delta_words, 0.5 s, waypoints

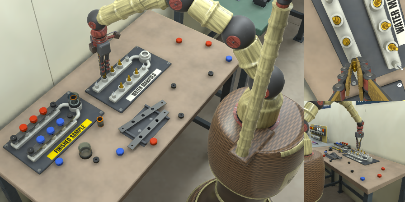R -222 1315 1331, 0 100 0, 55 0 -83, 10. Base. Camera 2297, 0 76 66, 100 0 0

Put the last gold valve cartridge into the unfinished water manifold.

R down 22 tipaway 0 close 10 B500500500
